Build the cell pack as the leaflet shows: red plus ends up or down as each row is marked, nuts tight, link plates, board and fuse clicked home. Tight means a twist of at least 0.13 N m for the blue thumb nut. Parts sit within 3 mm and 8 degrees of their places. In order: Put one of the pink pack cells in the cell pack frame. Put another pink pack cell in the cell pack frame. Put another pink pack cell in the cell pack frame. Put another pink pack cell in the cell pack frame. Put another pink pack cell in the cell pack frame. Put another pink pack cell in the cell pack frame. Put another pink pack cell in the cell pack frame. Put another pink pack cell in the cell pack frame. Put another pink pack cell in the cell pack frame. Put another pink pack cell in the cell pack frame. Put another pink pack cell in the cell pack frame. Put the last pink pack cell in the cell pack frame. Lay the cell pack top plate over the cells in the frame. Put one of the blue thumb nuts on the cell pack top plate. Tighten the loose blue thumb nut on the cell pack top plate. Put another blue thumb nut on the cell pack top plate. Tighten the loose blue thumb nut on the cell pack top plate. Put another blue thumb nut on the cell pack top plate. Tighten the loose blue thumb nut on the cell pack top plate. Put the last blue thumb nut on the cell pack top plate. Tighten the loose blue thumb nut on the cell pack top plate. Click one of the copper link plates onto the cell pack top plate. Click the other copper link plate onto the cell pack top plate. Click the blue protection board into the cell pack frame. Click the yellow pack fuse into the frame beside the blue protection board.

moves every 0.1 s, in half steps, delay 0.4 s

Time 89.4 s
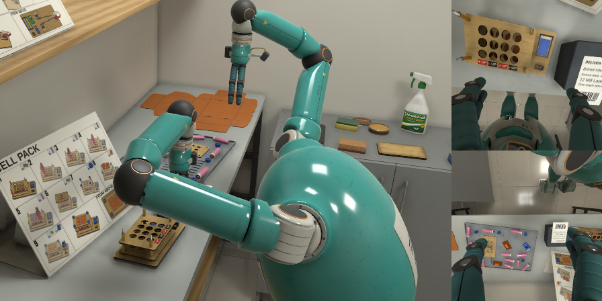C525 R519634647500600499484499401126t500425646i512574647m488574647e580612671 L483685572500600500515500599126t500575645i512426647m488426647e465637501

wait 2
R497502495497498501500
R495506490494496500500
R490508484489494501500e497502501
R487510477485492501500e499502502
R485512470480488504500e496504505
R481514462475486505500e495508509
R479514455471486505500e493508508
R477512448467488506500e492510510
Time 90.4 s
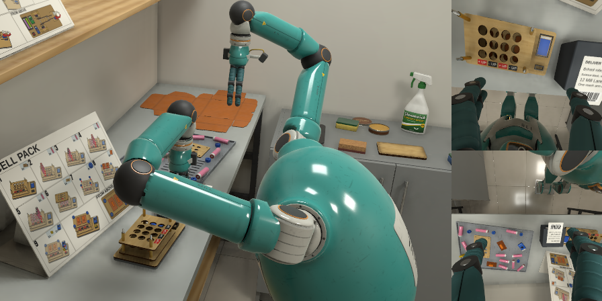C525 R518636644500600493488493401126t500425646i512574647m488574647e579613672 L483685572500600500515500599126t500575645i512426647m488426647e465637501

R477508442462488507500e492512512
R474504437456486507500e489512513
R472498432453488508500e489514513
R468492431449492509500e489516513
R465482432444498509500e489518515
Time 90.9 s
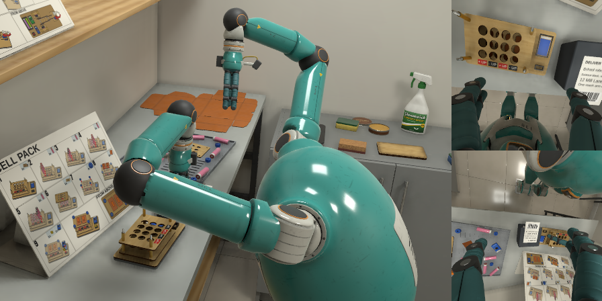C525 R512639631497595467500467405126t500425646i512574647m488574647e578614673 L483685572500600500515500599126t500575645i512426647m488426647e465637501

R460472435442502511500e488518517
R454466441440506510500e486518517
R447462451439514507500e486522517
R436458463439520506500e486522517
R427458478441528502500e485520514
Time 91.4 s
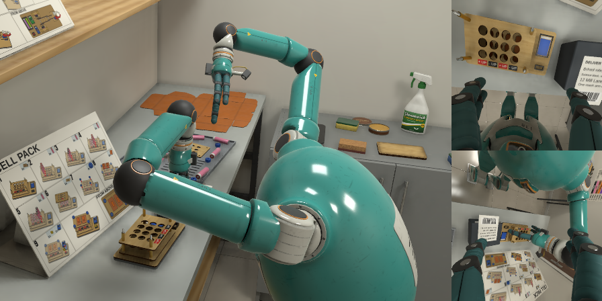C525 R503636612494569428511429430126t500425646i512574647m488574647e575618677 L483685572500600500515500599126t500575645i512426647m488426647e465637501

R415464496442536498500e487522515
R408476512446542493500e485524514
R401496527450546486500e484524516
R398520542457552478500e485524514
R398546555464554469500e485524514
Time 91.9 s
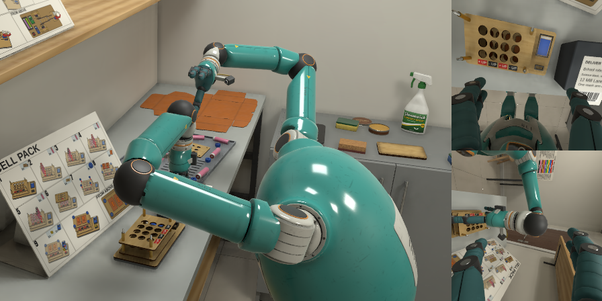C525 R486624602475521406507403476126t500425646i512574647m488574647e570623681 L483685572500600500515500599126t500575645i512426647m488426647e465637501

R405570560468554462500e483526513
R418586558474552458500
R440584543478542457500
R462556519482526465500
R477522494483512475500
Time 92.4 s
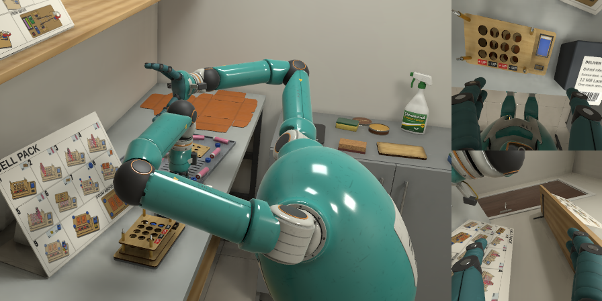C525 R458629613435495424487402518126t500425646i512574647m488574647e566630685 L483685572500600500515500599126t500575645i512426647m488426647e465637501

R483500475485502482500
R485504463495496484500
R480530458514492482500e444528505
R479560455534488480500e431526499
R484576459547484479500e429518492
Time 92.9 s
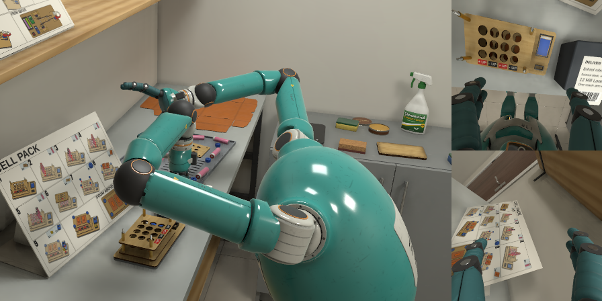C525 R446644619418506443465416542126t500425646i512574647m488574647e560638689 L483685572500600500515500599126t500575645i512426647m488426647e465637501

R493584464552480481500e436514490
R503580465554476482500e432508482
R512574468554472482500e435502479
R520568471554466484500e438496476
R528562473554464484500e441494475
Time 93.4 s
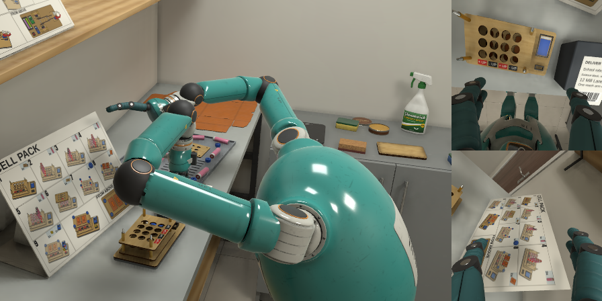C525 R441658608428535440447417516126t500425646i512574647m488574647e544646689 L483685572500600500515500599126t500575645i512426647m488426647e465637501

R532552479551462485500e444490471
R534544486549462486500e449484469
R535538490545460485500e452484467
R535528495543462485500e454482466
R534522498540464486500e462478469
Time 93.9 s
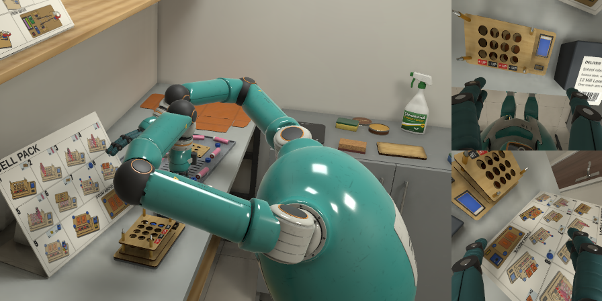C525 R447678599454573449439432459126t500425646i512574647m488574647e527646684 L483685572500600500515500599126t500575645i512426647m488426647e465637501

R531514502536466486500e466480470
R530510505533468488500e471480472
R527506509531470489500e473484472
R524502510527474488500e478484476
R520498509523476488500e482482477
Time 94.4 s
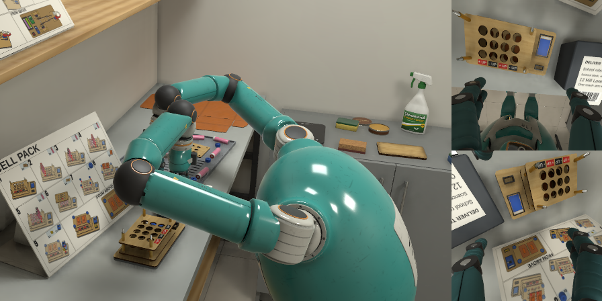C525 R457687598480594471455465418126t500425646i512574647m488574647e515641675 L483685572500600500515500599126t500575645i512426647m488426647e465637501

R516498507520480492500
R513498506515484492500
R509498505513488494500
R507498504509492497500
hold
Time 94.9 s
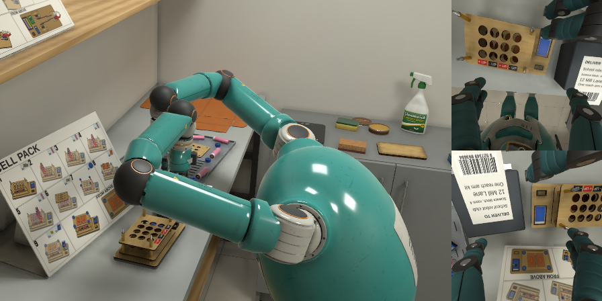C525 R465688601496600492477491403126t500425646i512574647m488574647e508637668 L483685572500600500515500599126t500575645i512426647m488426647e465637501

hold
R500500500
hold
hold
R500494500 L500492500
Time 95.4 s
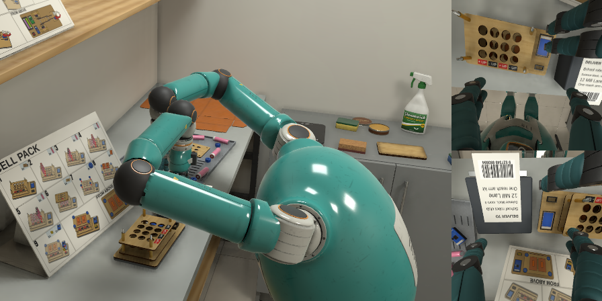C525 R467687602500600500484500401126t500425646i512574647m488574647e506635666 L483685572500600500515500599126t500575645i512426647m488426647e465637501

R500488500 L500484500
R500478500 L500480500
R500474500 L500482500
R500476500 L500488500
R500484500
R500492500
Re503492499
hold
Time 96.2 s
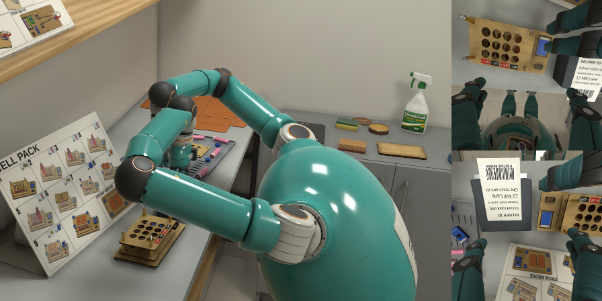C525 R467683602500600500484500401126t500425646i512574647m488574647e506634665 L483681572500600500515500599126t500575645i512426647m488426647e466635501

hold
hold
B500497500
B500492499
B499486497
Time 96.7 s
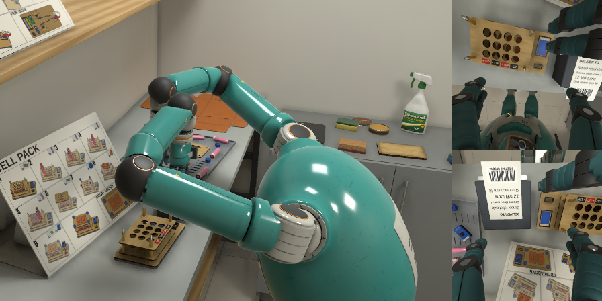C525 R467681602500600500484500401126t500425646i512574647m488574647e506632665 L483681573500600500515500599126t500575645i512426647m488426647e466634501

B499480496
B499475496
B499472496
B498469495
B498466494
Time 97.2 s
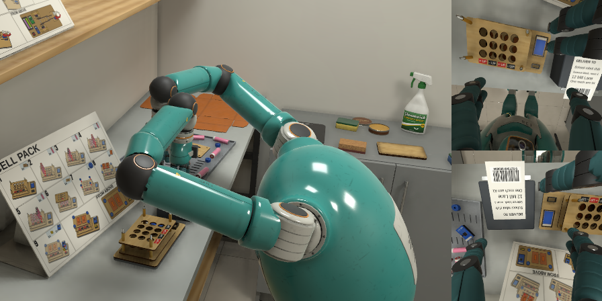C525 R467681605500600500484500401126t500425646i512574647m488574647e507632668 L483681576500600500516500599126t500575645i512426647m488426647e466635504

B498464494
B499464494
L500500500 B499465494
B498467494
B498469495
